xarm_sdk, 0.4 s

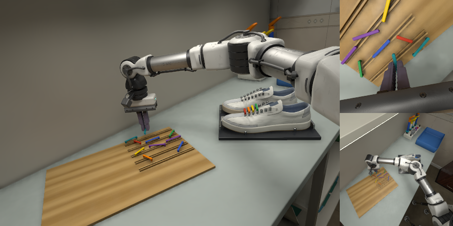R 876 -80 855, 0 0 -100, 75 66 0, 5. Base. Camera 261 297 1212, 71 -58 -40, -67 -72 -14
arm.set_servo_cartesian([875.7, -80.1, 855.4, -179.9, 0.0, 131.3])
arm.set_gripper_position(41)
base.move(0.0, 0.0, 0.0)

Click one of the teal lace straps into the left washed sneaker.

arm.set_servo_cartesian([829.6, -123.5, 927.6, -180.1, 0.3, 130.0])
arm.set_gripper_position(3)
base.move(-0.1, -0.1, 0.0)
